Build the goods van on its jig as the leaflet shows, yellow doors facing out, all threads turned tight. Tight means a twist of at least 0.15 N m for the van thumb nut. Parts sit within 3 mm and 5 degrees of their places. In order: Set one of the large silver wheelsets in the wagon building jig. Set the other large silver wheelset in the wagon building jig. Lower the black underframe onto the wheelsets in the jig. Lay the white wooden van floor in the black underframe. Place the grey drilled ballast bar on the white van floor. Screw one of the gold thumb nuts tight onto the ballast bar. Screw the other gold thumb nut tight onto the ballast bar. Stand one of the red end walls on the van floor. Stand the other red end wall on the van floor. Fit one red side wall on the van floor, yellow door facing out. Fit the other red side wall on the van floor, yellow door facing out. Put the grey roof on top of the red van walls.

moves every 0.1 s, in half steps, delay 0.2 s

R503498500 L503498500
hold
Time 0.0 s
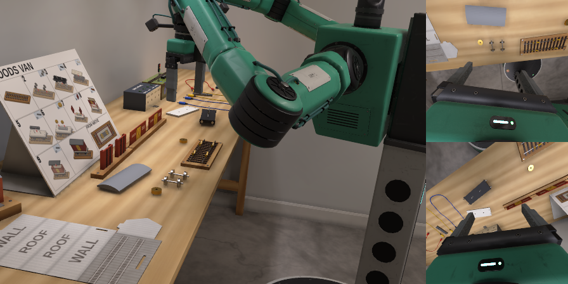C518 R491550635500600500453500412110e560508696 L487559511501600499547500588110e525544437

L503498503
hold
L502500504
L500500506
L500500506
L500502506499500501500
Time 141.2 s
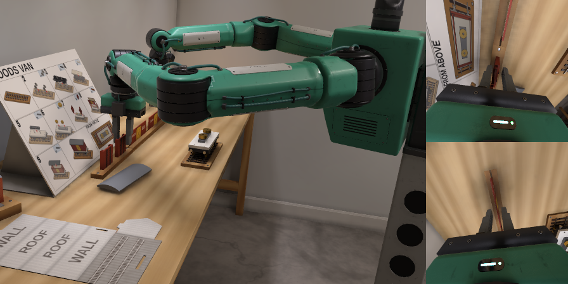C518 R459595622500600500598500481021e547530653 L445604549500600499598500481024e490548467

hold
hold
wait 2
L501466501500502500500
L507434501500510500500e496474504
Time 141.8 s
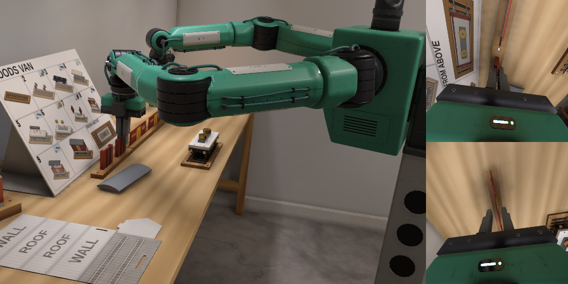C518 R459595622500600500598500481021e547530653 L445604549500600499598500481005e490548467

L534422499499534501500e501470493
L562426499500560503500e507472481
L582446498501574501500
L595470497499578499500
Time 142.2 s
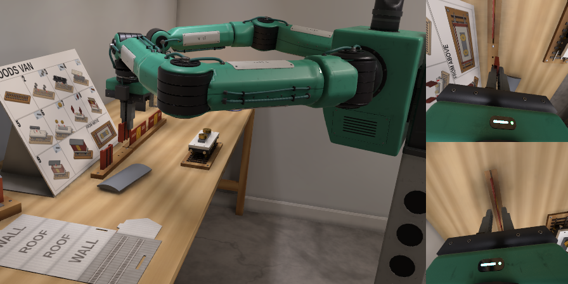C518 R459595622500600500598500481021e547530653 L452589549499600499590501457005e491541464

L598486496499580499500
L596492498500580500500
L599492498501580499500
L600494496500580497500e508496486
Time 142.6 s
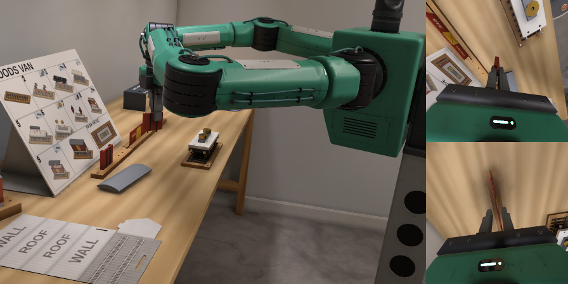C518 R459595622500600500598500481021e547531653 L472585548499600500549501413005e494541458

L599500498499574499500e505494489
L592504499499566499500
L572514500499550499500
L550524500500534500500
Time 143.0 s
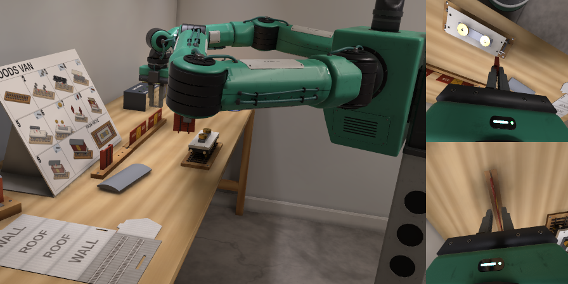C518 R459595622500600500598500481021e547531653 L493585548500600500494500400005e496540455

L525524499501516499500
L508516500
L504510501500500500500
L504506501
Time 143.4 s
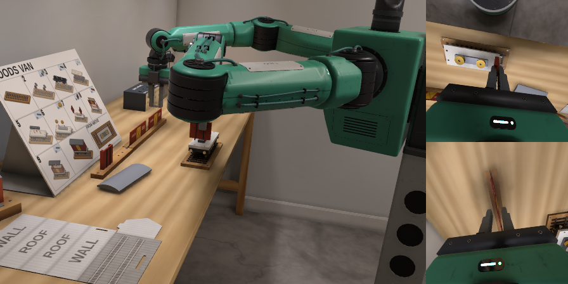C518 R459595622500600500598500481021e547531653 L499590547501600500479500402005e496542455

hold
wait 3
L501498501
hold
hold
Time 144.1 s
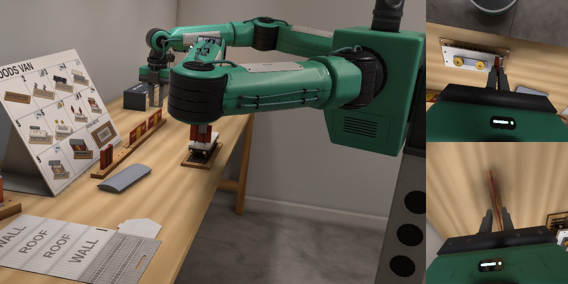C518 R459595622500600500598500481021e547531653 L499591548500600500479500402005e496543455

hold
L501500501
L500502500499502499500
hold
L503500500
L504500501
L504502501
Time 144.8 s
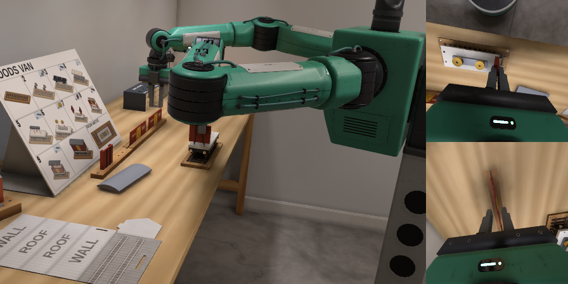C518 R459595622500600500598500481021e547531653 L499592547501600500478500402005e496543455

hold
L501500501
L501500501
L503500500
